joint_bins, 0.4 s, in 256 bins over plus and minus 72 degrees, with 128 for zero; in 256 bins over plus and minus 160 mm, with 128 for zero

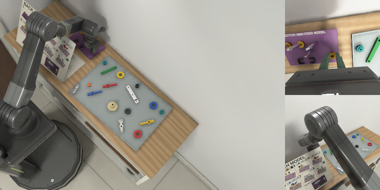R joints -15 59 69 0 52 18, 652 97 900, 0 0 -100, -4 -100 0, 23. Torso joints 539. Base. Camera 96 -619 2376, 35 18 -92, 67 -73 11

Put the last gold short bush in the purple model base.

128 131 128 128 125 128 0 128 128 128 128
